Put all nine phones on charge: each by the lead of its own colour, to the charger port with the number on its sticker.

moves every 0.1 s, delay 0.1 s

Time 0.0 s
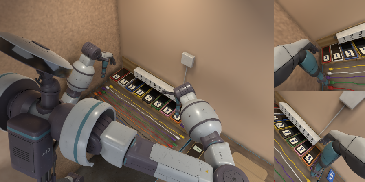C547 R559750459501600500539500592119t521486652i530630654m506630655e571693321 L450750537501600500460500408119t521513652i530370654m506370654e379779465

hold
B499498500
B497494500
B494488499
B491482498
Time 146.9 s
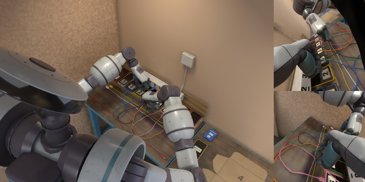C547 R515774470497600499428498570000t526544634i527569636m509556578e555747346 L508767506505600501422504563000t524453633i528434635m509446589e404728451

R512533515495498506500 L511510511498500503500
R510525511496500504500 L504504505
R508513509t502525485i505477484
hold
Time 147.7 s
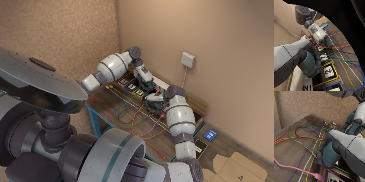C547 R521786477490599492426498567000t526544634i527569636m509556578e552745355 L512771510501600498423502563000t524453633i528434635m509446589e416721453

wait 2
R501499503
R502498505 L500500501
R502498505 L501500502
R502499503 L502501503
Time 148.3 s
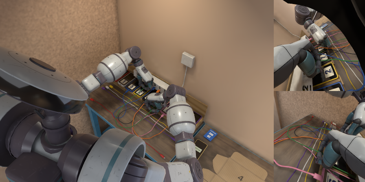C547 R521786478490599492426498567000t526544634i527569636m509556578e552745356 L512771510501600498423502563000t524453633i528434635m509446589e416721453

R502499501 L503501502
R503499501 L503501502
L503501502
R500501502
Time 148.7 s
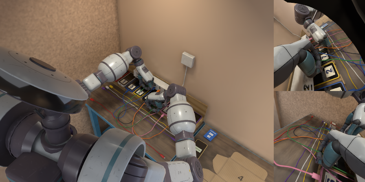C547 R522785479490599492426498567000t526544634i527569636m509556578e552745357 L513771511501600497423503563000t524453633i528434635m509446589e417719454

R499502502 L500500501
R499502502 L499499501m500500499
R500500501 L499497502m500500498
R501499500 L500498502m500500498
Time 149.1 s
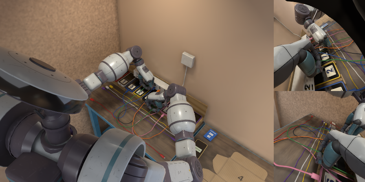C547 R522786479490599492426498567000t526544634i527569636m509556578e552744357 L513771512501600498423502563000t524453633i528434635m509446589e418719454

R502498500 L501500501m500500498
R503498500 L502502500
R503499501 L502502500
R502501503 L502502500
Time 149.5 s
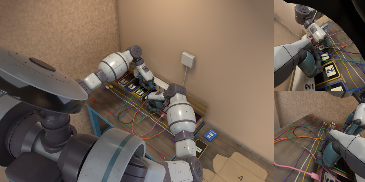C547 R522785479490599492426498567000t526545634i528569636m509556578e552744357 L513771512501600498423502563000t524453633i528434635m509445586e418719454

R501502504 L502501501
R502502505 L502500502m500500501
R504500505 L503499503500502500500
R505500505 L505500503500504500500
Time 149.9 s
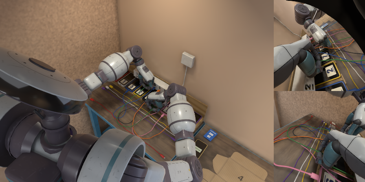C547 R522786480490599492426498567000t526545634i528569636m509556578e552744358 L513771512501600498423502563000t524453633i528434635m509446586e419718454

R506500506 L507501503500506500500m500500501
R507500507 L508501502501508499500
R506500506
L505501502500502500500
